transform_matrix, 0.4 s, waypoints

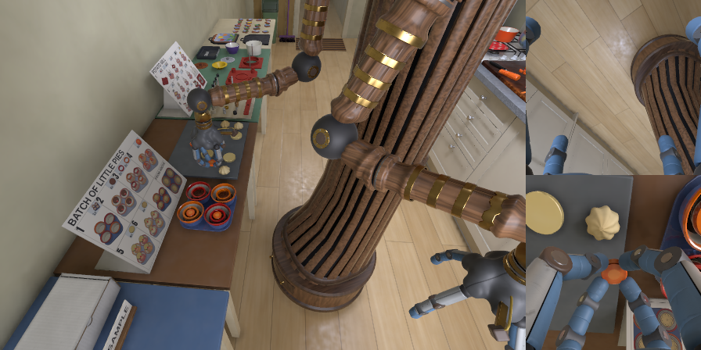R 514 -216 93, 0 -1 -100, 91 41 0, 26, tips 0 -22 179, 23 0 178, 0 24 179, -22 0 179. L 110 589 223, 0 0 -100, 97 -25 0, 195, tips 0 110 179, 110 0 179, 0 -110 179, -110 0 179. Base. Camera 580 623 841, -23 -66 -72, -94 34 -1
right matrix: -0.413 0.911 0.000 0.514 0.911 0.413 -0.010 -0.216 -0.009 -0.004 -1.000 0.093; gripper: 0.026; thumb: 0.000 -0.022 0.179; index: 0.023 0.000 0.178; middle: 0.000 0.024 0.179; ring: -0.022 0.000 0.179
left matrix: 0.251 0.968 0.002 0.110 0.968 -0.251 0.000 0.589 0.001 0.002 -1.000 0.223; gripper: 0.195; thumb: 0.000 0.110 0.179; index: 0.110 0.000 0.179; middle: 0.000 -0.110 0.179; ring: -0.110 0.000 0.179
base: 0.000 0.000 0.000

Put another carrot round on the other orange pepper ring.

right matrix: -0.414 0.910 -0.001 0.509 0.910 0.414 -0.002 -0.121 -0.002 -0.002 -1.000 0.091; gripper: 0.011; thumb: 0.000 -0.017 0.177; index: 0.017 0.000 0.175; middle: 0.000 0.016 0.175; ring: -0.015 0.000 0.176
left matrix: 0.251 0.968 0.002 0.110 0.968 -0.251 0.001 0.589 0.001 0.002 -1.000 0.223
